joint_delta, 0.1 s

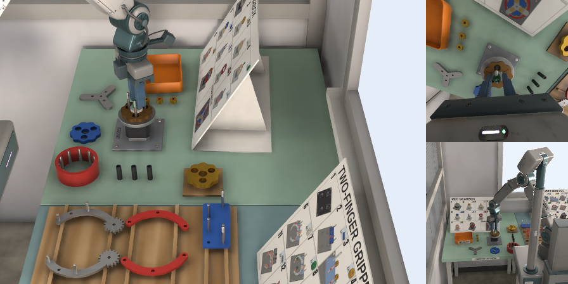R joints -34 36 10 106 -9 38 19, 434 331 106, 1 0 -100, 51 -86 0, 23. Torso joints 497. Base. Camera 631 -1023 1104, -1 77 -64, 100 1 0

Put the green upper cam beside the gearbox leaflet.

R499499500500500501501485 B500500500
